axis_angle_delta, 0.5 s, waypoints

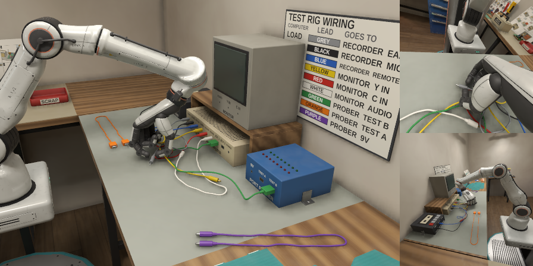R 500 -160 11, -6 -21 -98, -79 60 -8, 6, tips 24 47 155, 25 86 157, 9 62 105, -14 57 93, -30 56 85. Base. Camera 223 -1093 519, 39 83 -40, 90 -43 0

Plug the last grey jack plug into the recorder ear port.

position: -0.2 -0.3 -1.2; rotation: -0.67 0.00 0.74 0.2; thumb: 0.0 0.0 0.0; index: 0.0 0.0 -0.1; middle: 0.0 0.0 -0.1; ring: 0.0 0.0 -0.1; little: 0.0 0.0 0.0
base: 0.0 0.0 0.0
